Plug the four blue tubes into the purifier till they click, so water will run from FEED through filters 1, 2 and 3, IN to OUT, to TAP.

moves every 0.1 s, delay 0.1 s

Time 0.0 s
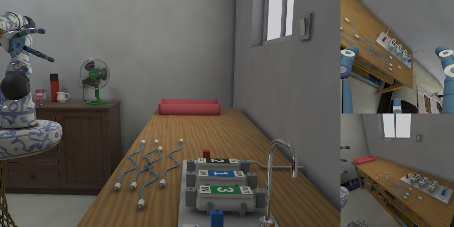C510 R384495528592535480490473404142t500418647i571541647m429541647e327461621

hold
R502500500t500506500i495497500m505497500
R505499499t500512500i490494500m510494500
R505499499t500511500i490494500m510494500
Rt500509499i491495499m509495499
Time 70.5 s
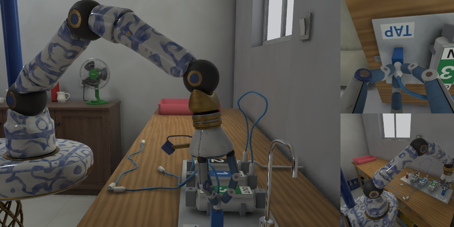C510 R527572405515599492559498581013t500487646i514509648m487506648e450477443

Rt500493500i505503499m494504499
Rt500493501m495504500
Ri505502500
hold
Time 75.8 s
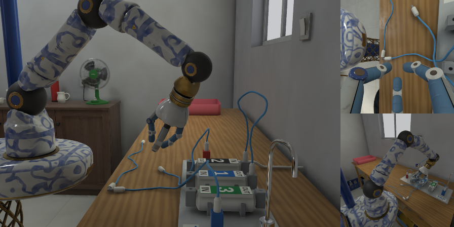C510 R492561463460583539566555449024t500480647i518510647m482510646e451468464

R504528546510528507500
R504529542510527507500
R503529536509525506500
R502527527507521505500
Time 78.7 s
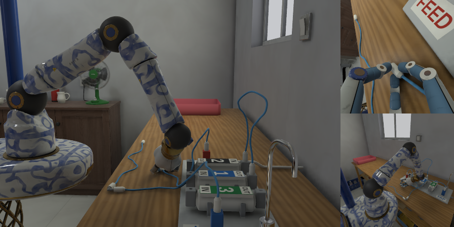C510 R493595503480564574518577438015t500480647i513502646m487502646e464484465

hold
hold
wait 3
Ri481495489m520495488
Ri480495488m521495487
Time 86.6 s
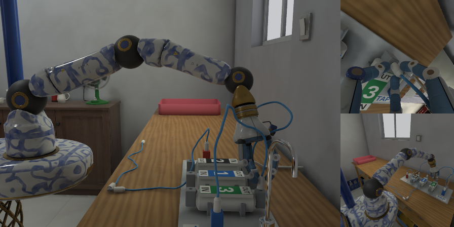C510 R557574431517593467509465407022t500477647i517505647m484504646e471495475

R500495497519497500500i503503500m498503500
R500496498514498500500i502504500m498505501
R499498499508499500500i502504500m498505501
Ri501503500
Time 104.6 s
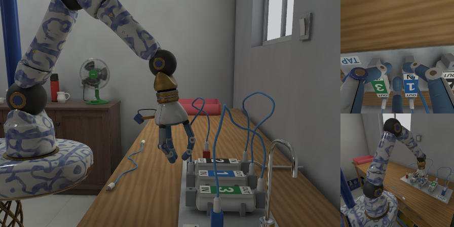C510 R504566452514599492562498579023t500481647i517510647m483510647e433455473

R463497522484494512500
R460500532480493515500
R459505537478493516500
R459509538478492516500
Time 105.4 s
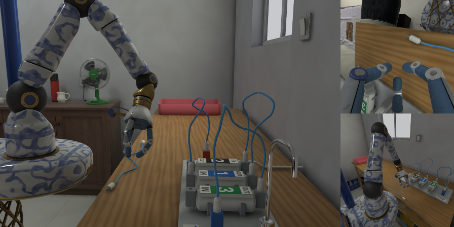C510 R469572476485578439532562571023t500481647i517510646m483510647e430456498

R478527521485495511500e519534544
R485524515488496509500
R492517508493497506500
R497511503497498504500
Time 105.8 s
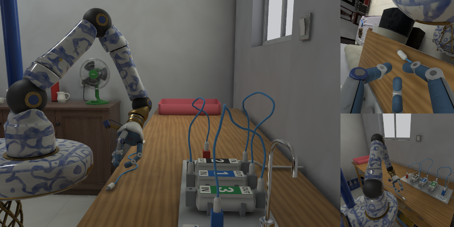C510 R459583483480559422517580557023t500481647i517510646m483510647e439470517

hold
hold
R500500500500500500500
hold
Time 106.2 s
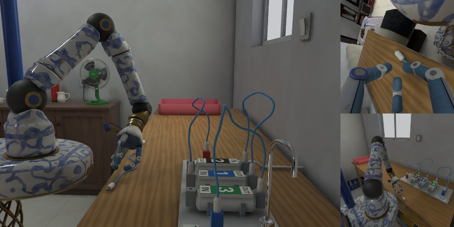C510 R459584483480558421514582556023t500481647i517510646m483510647e440474519

hold
R498501496
R496504490
R493508482500501500500
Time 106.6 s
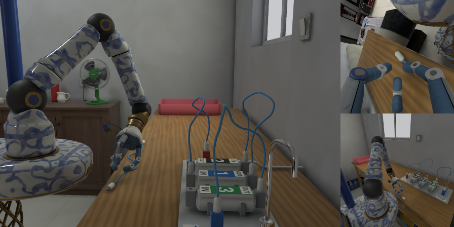C510 R459585482480557421514582556023t500481647i517510646m483510647e441474519

R491511476
R491513476
R493514481
R495514488
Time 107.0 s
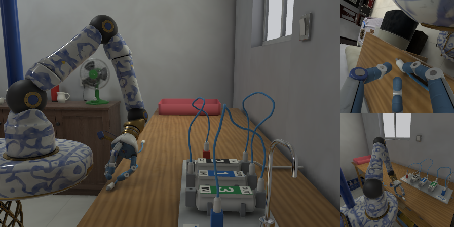C510 R455590473479557421515582555023t500481647i517510646m483510647e443475519

R498512494
R499509498
R500506499
hold
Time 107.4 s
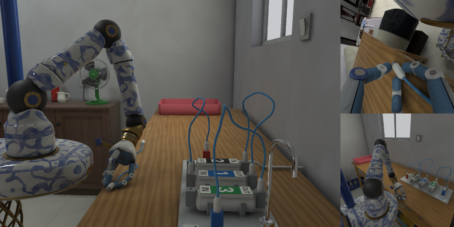C510 R454594471479557421515582555022t500481647i516508646m483508646e446479520

hold
Ri501505502m500504502
Ri501506502m499505502
Ri489497500m511496500
Ri477492491m523491490
hold
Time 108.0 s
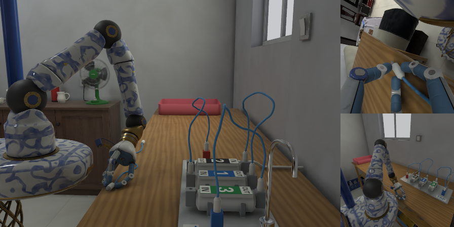C510 R455594471479557421515582555019t500481647i515506646m485506646e446479520

Ri481496490m520496489
Ri481499491m520499490
hold
hold
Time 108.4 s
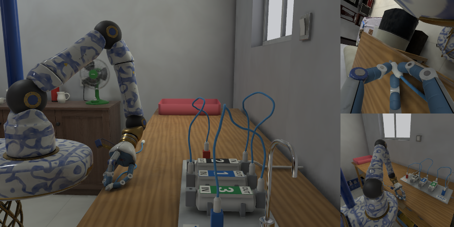C510 R454595470479557421515582555014t500481647i513502646m487502646e446480520

hold
hold
hold
R500497500501501499500
R500493500502501498500
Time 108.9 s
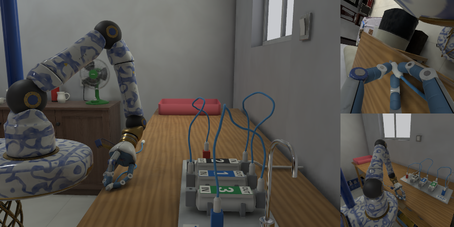C510 R455595470479557421515582556014t500481647i513502646m487502646e446480520

R501485498505502497500
R503477496508503495500
R508467491511504493500
R512459488514506490500
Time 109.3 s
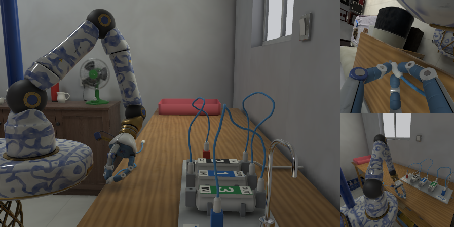C510 R457585469480568429523573564014t500481647i513502646m487502646e439466510

R517453483517507488500
R521450480520508487500
R525451477521508487500
R528456475520508486500
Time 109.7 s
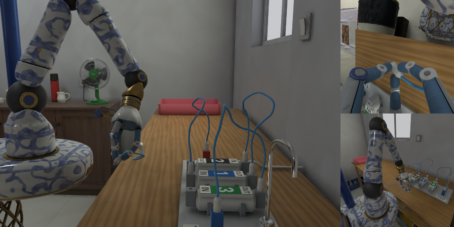C510 R465568464487586450540550577014t500481647i513502646m487502646e424452491

R533463472520508486500
R536472471521507486500
R540480468521507486500
R543487467520507486500
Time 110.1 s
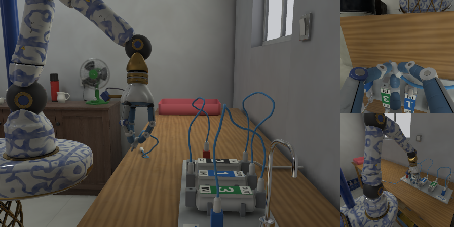C510 R480554453501598481556515582014t500481647i513502646m487502646e412447478

R542494467520507486500
R541500469520507486500
R537509471520507485500
R533517476520507486500
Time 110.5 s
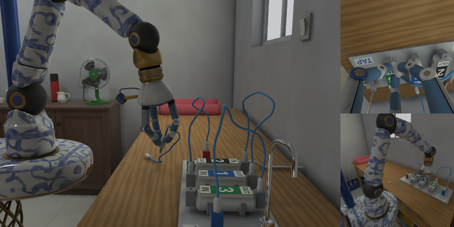C510 R499552440520598508564481574014t500481647i513502646m487502646e422450471

R526525481519507486500
R520530485518506486500
R514529490516505488500
R509524494513504491500
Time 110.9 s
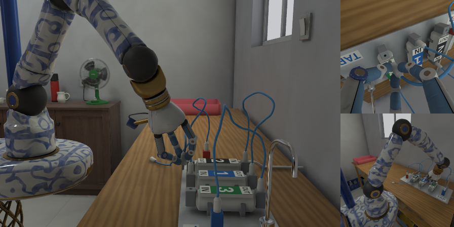C510 R510561432539587530565451559014t500481647i513502646m487502646e434457457

R505518498509503494500
R502511501505502497500
R500505501
R500502501501500499500
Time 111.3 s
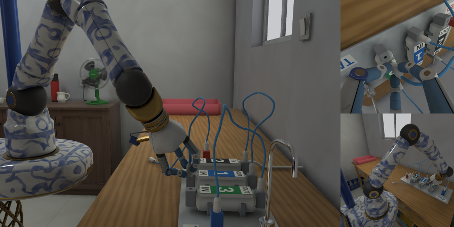C510 R512567431546580538563441550014t500481647i513502646m487502646e437462449

hold
hold
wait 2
R499500501
hold
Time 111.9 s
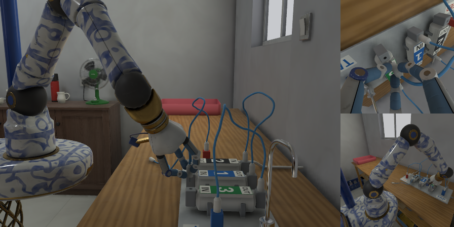C510 R512568431547580538563440550014t500481647i513502646m487502646e437463448

hold
hold
R499506498501500500500
R499512495502500499500
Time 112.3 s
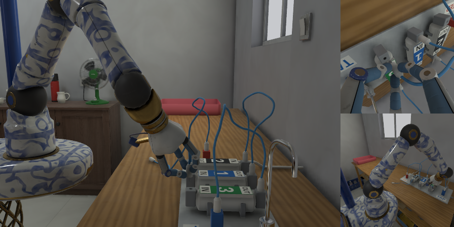C510 R512568432547580538563440550014t500481647i513502646m487502646e437463448

R501512496502500499500
R504507498
R505504500
R504504500
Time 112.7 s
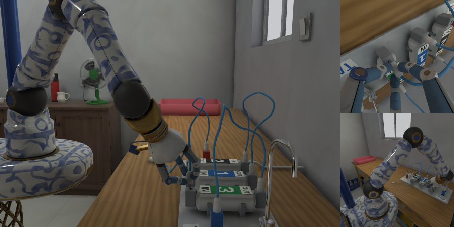C510 R513572430547579540562438548014t500481647i513502646m487502646e439465445

R501505500
R499506500
R499507500
R499507500
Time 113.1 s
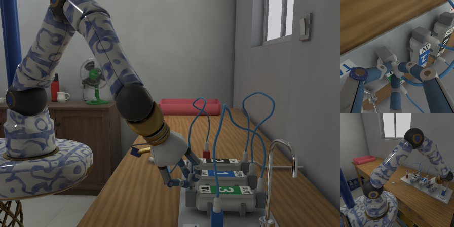C510 R513574430547579540562438548015t500481647i513503647m487504646e441467444

R499505500
hold
hold
hold
